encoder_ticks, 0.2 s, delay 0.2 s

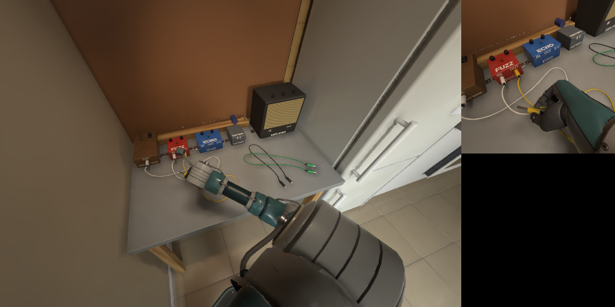R joints 5 30 -13 108 2 -74 113, 549 -256 62, 54 36 -76, 27 -93 -25, 1, tips 16 36 124, 16 60 125, 7 45 62, -10 43 56, -22 42 51. Torso joints 724. Base. Head -46 47. Camera 107 -61 684, 47 -49 -74, -72 -69 0
2102,2389,1895,3278,2073,1202,3328,1,16,36,124,16,60,125,7,45,62,-10,43,56,-22,42,51,724,0,0,2048,1524,2585

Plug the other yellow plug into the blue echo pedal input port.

2117,2360,1969,3233,2040,1130,3434,0,16,45,122,17,51,123,7,45,63,-10,43,56,-21,42,51,724,0,0,2048,1524,2585
